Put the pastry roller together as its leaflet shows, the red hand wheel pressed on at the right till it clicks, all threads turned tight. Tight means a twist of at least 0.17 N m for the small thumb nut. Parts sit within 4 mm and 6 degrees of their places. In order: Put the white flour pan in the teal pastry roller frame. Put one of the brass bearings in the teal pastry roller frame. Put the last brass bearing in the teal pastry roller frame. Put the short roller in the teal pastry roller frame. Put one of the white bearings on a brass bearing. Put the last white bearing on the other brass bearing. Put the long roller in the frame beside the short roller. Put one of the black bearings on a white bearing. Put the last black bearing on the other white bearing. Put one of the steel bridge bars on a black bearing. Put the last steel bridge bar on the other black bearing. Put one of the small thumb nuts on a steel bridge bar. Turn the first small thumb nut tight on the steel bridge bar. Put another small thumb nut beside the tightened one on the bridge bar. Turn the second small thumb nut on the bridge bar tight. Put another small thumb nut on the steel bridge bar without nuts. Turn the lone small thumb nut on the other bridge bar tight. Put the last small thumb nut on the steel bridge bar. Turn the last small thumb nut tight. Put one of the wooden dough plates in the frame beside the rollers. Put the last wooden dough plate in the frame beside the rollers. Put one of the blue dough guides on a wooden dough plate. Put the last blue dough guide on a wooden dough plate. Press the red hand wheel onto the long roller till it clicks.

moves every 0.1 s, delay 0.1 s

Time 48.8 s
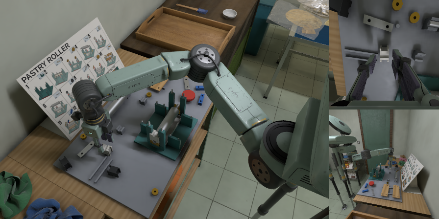C551 R448692367500600500532500595037e531632403

R500509501
R500516501
R500518500
R499513500
R500507500
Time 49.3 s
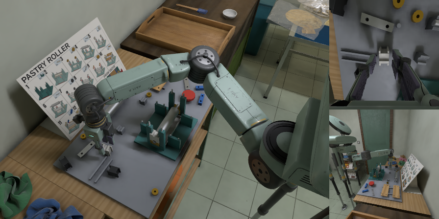C551 R448697368500600500532500595037e531634404

R500503500
hold
hold
R500500500500499500478
hold
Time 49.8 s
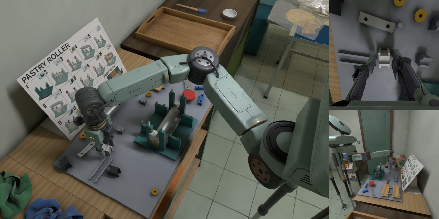C551 R448699368500600500532500595037e530635404

R500500500500500500500
hold
hold
hold
hold
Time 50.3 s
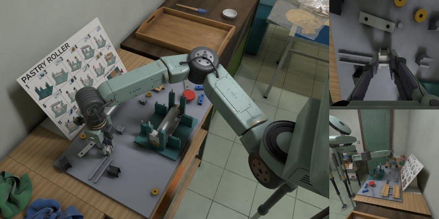C551 R448699368500600500532500595023e530635404

hold
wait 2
R500489500
R502477502
R509463506500501500500
R518455512
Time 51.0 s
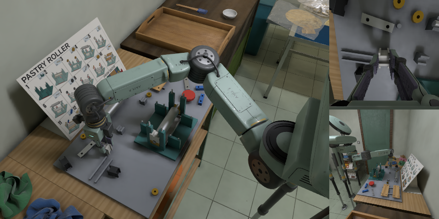C551 R448694368500600500532500595023e531633404

R527454517500502500500
R534458522500502499500
R540462526500503499500e539485511
R542466527500503499500
R544470529500503499500
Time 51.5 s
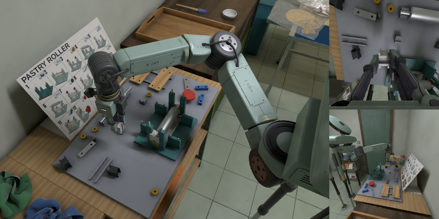C551 R462672377499600500535500594023e547622408

R545473529500503499500
R546476530500503499500
R547479531500503499500
R549482532499503499500
R550485532499503499500
